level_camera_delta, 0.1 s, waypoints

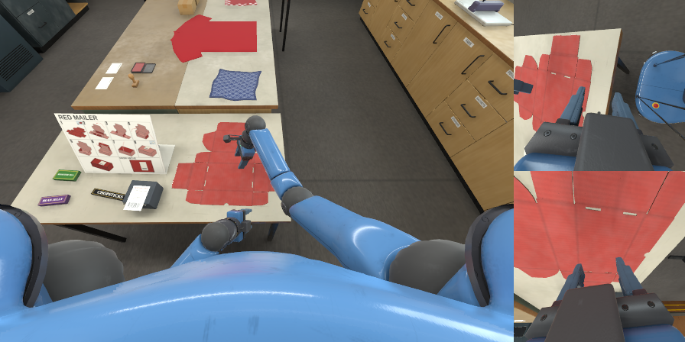R -79 720 472, -33 94 -6, 28 3 -96, 60. L -36 710 196, 34 83 44, 0 47 -88, 52. Base. Head 0 60. Camera 1641, 0 87 50, 100 0 0

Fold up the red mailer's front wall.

R426494526497524506500 L500500501500500500500 B500500500 E499500
